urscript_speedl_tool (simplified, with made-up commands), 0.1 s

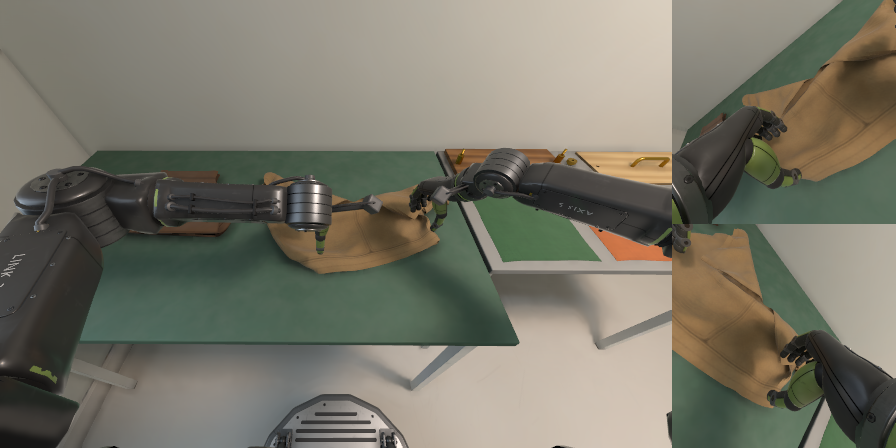R 217 457 434, 0 100 -1, -42 1 91, 57, tips 15 11 124, 21 82 126, 4 83 125, -13 83 122, -28 86 109. L -40 453 371, -1 100 0, 14 1 -99, 63, tips 15 -7 124, 21 -86 125, 4 -86 125, -13 -87 122, -28 -88 109. Base. Head 0 48. Camera 1307, 0 75 67, 100 0 0

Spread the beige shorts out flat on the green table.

right: speedl(in_tool([0.007, 0.019, 0.081, -0.03, -0.01, 0.00]), a=5)
right: rq_move(104)
right: set_thumb([0.000, 0.000, 0.000])
right: set_index([0.000, 0.000, 0.000])
right: set_middle([0.000, 0.000, 0.000])
right: set_ring([0.000, 0.000, 0.000])
right: set_little([0.000, 0.000, 0.000])
left: speedl(in_tool([0.008, -0.010, 0.084, 0.03, -0.01, 0.00]), a=5)
left: rq_move(88)
left: set_thumb([0.000, 0.000, 0.000])
left: set_index([0.000, 0.000, 0.000])
left: set_middle([0.000, 0.000, 0.000])
left: set_ring([0.000, 0.000, 0.000])
left: set_little([0.000, 0.000, 0.000])
set_base([0.000, 0.000, 0.00])
set_head([0.00, 0.00])
